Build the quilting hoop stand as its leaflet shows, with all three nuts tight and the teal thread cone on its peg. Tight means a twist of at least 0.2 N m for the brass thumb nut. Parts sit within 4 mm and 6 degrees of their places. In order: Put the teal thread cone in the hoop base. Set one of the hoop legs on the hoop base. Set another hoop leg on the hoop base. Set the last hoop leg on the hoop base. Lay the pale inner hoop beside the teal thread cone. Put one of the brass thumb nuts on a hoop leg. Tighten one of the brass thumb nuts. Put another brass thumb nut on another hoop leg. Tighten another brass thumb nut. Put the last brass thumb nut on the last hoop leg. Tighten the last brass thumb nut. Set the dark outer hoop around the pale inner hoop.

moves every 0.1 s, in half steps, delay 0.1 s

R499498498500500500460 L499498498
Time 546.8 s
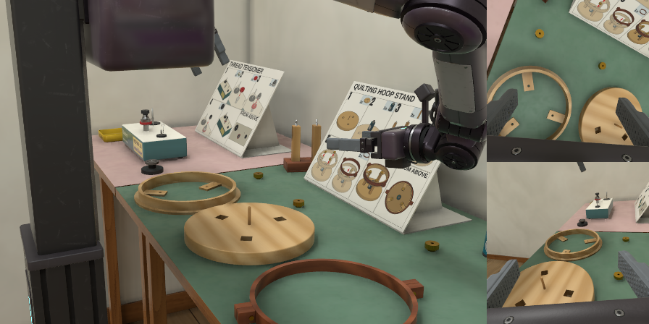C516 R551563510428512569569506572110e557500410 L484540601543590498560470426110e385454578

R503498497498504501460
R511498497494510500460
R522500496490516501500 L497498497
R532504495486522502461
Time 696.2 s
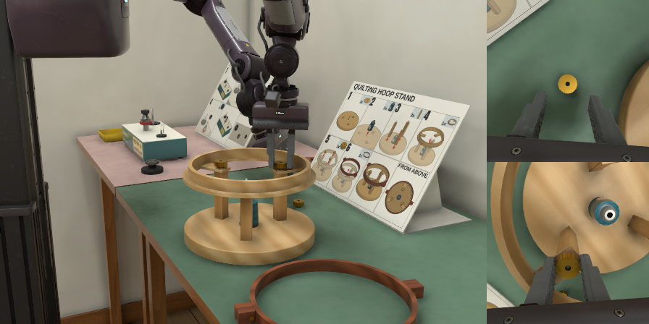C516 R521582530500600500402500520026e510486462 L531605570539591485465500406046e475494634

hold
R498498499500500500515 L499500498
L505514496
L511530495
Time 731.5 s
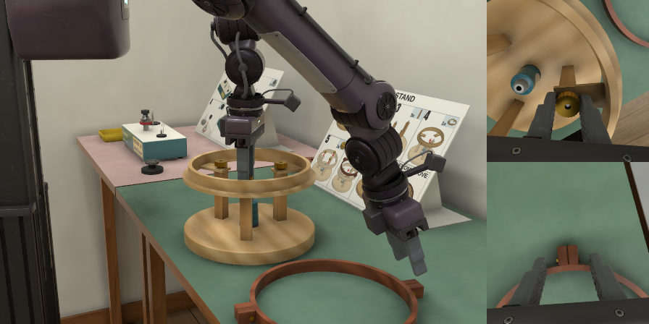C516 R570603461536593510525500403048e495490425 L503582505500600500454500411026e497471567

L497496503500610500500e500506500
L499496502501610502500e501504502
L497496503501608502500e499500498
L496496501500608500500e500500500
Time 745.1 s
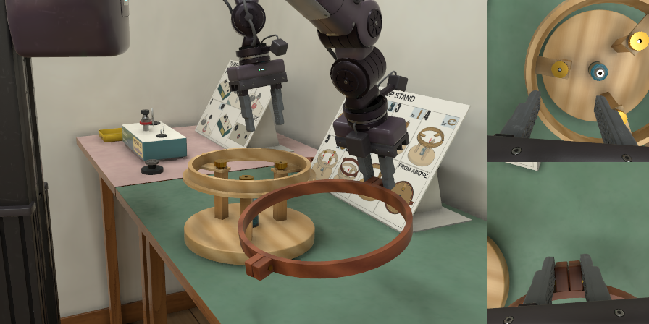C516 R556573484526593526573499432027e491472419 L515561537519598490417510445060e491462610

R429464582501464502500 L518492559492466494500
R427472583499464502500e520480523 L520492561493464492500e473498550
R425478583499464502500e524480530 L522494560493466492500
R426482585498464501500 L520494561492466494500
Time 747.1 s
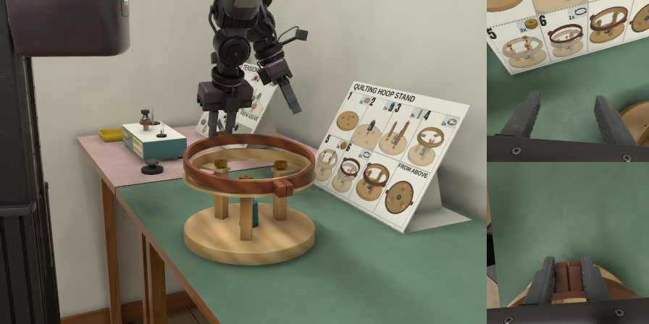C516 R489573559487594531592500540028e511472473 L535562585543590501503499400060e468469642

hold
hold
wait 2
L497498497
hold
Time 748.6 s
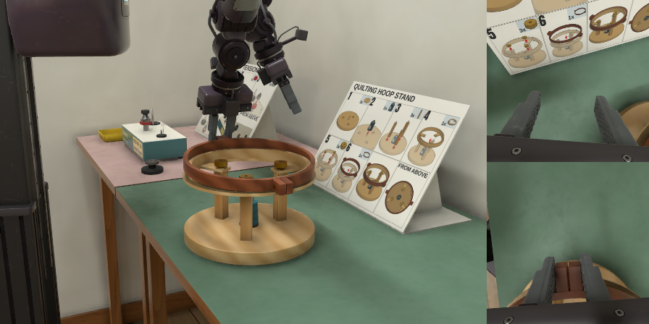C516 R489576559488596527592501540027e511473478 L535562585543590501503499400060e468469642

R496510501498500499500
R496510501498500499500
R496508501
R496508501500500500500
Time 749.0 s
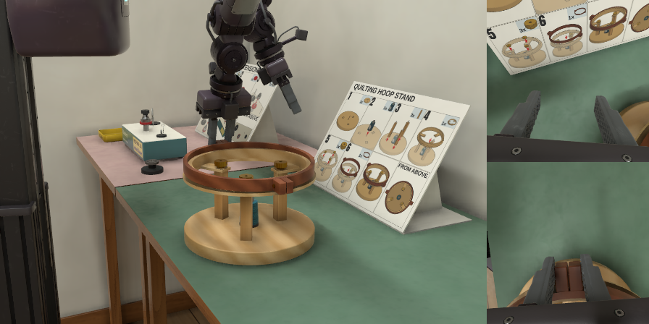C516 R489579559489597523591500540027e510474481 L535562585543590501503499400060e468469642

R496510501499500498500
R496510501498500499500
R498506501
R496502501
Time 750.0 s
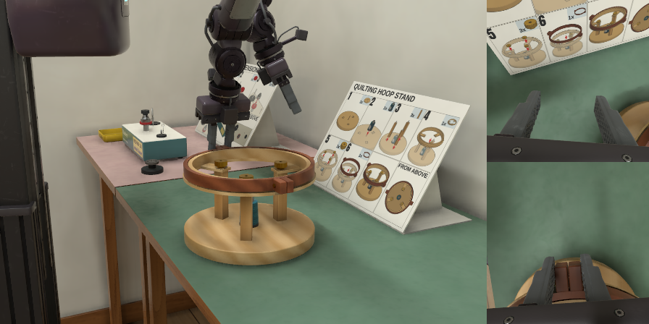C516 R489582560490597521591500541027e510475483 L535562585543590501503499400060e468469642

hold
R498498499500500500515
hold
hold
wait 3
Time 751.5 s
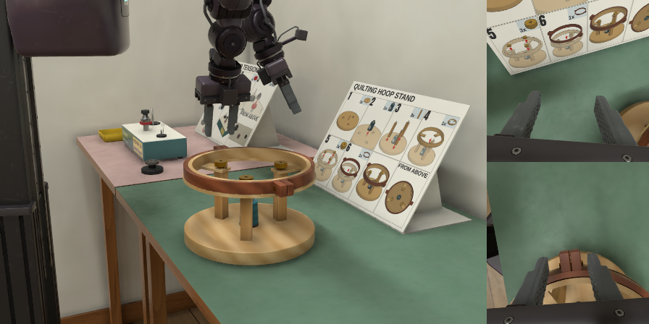C516 R488568556492596526595500531042e511468473 L535562585543590501503499400060e468469642

R477458467511532501538
R475460466511534501500
R473462466511534501500
R474466468511530501500
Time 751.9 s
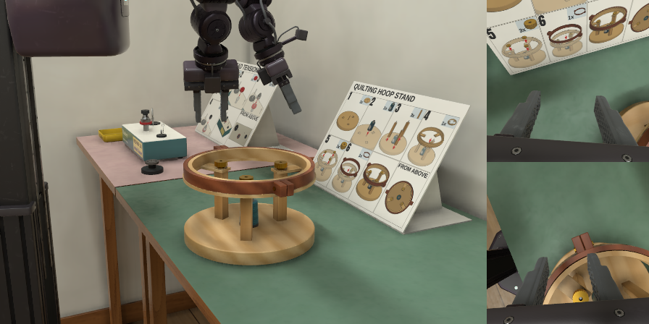C516 R483559549499593535600499506042e510466460 L535562585543590501503499400060e468469642

R476470470509526502500
R479474473509522502500
R483482478506518500500
R487492485504514501500
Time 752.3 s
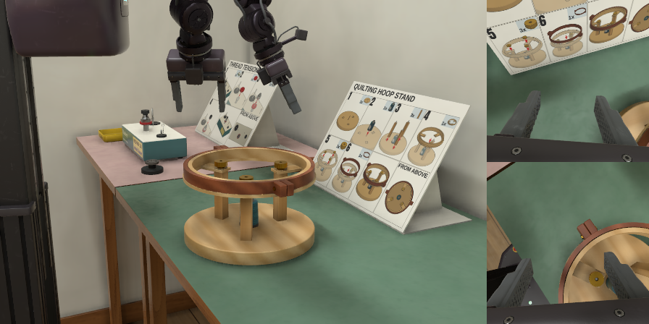C516 R479553543506591541599500487080e508465453 L535562585543590501503499400060e468469642

R491500492502508501500
R494502495500504500500
hold
hold
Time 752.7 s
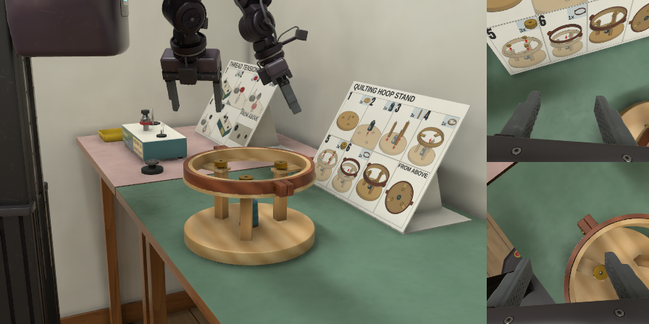C516 R478554542507591542599500484080e508465452 L535562585543590501503499400060e468469642

hold
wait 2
R499500496
R498500494
hold
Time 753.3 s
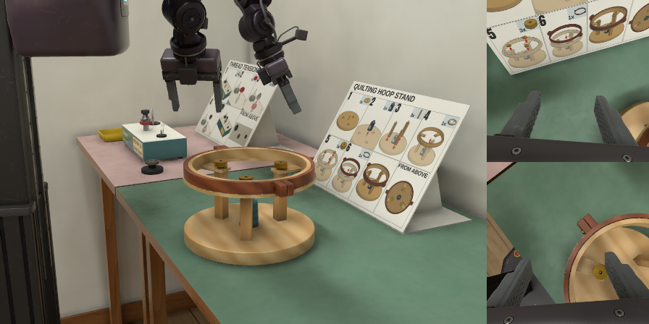C516 R479554542507591542599500484080e508465452 L535562585543590501503499400060e468469642

hold
R498500499
hold
hold
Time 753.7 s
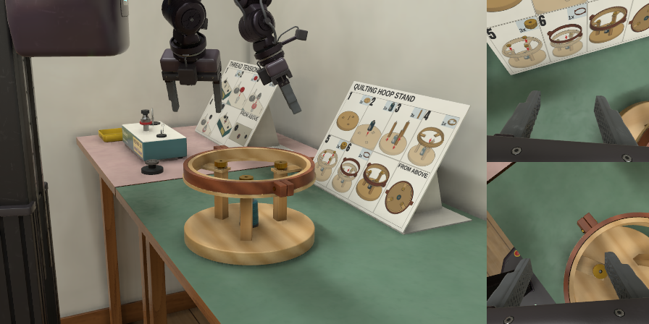C516 R478554542507591542599500484080e508466452 L535562585543590501503499400060e468469642

hold
hold
hold
hold
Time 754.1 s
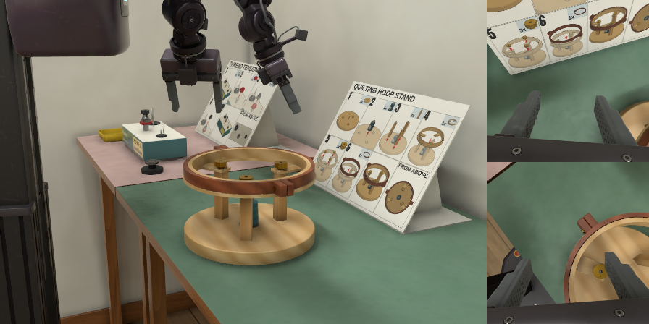C516 R478554542507591542599500484080e508466452 L535562585543590501503499400060e468469642

done
